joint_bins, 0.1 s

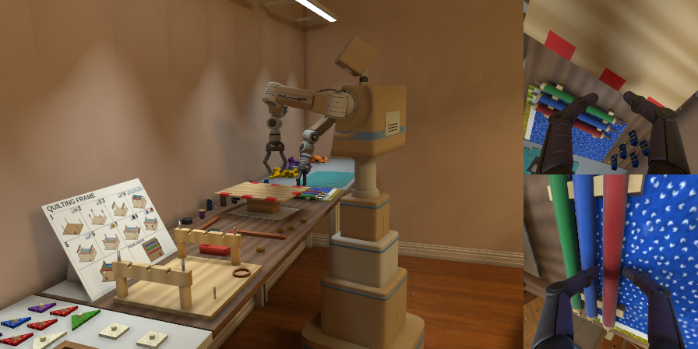R joints 82 17 -126 72 -30 19 -124, 418 -110 38, -6 42 -90, 11 -90 -43, 33, tips 0 -25 146, 0 25 147. L joints 103 5 -116 82 -70 16 27, 419 131 181, -2 3 -100, 76 65 1, 37, tips 0 27 146, 0 -27 146. Torso joints 587. Base. Camera -734 1882 548, 57 -80 -18, -82 -57 -3

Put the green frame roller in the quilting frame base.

126 127 128 125 129 128 128 66 128 128 128 128 128 128 128 128 128 128 128 128 128 76 128 128 128 128 128 128 128 128 128 128
